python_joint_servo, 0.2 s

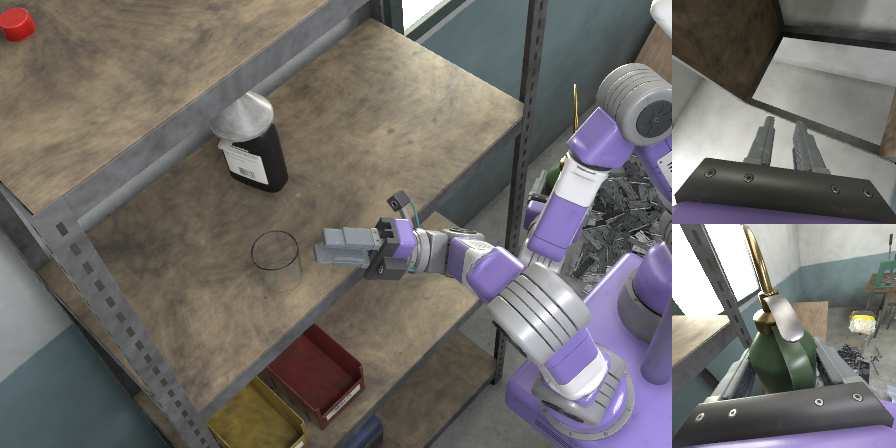R joints -49 35 10 137 -56 104 -11, 268 -129 1233, 36 -90 -24, -93 -37 0, 76. L joints 12 -1 21 144 41 -106 44, 378 340 1455, 50 75 44, 26 35 -90, 28. Torso joints 365. Camera -181 720 2419, 48 -35 -80, -70 -71 -11
right.servo_j([-0.848, 0.610, 0.169, 2.388, -0.975, 1.818, -0.199])
right.gripper.move(0.076)
left.servo_j([0.201, -0.016, 0.364, 2.509, 0.715, -1.857, 0.775])
left.gripper.move(0.028)
torso.move(0.365)

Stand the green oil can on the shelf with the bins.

right.servo_j([-0.853, 0.599, 0.166, 2.386, -0.975, 1.825, -0.212])
right.gripper.move(0.066)
left.servo_j([0.190, -0.024, 0.356, 2.504, 0.716, -1.847, 0.766])
torso.move(0.350)
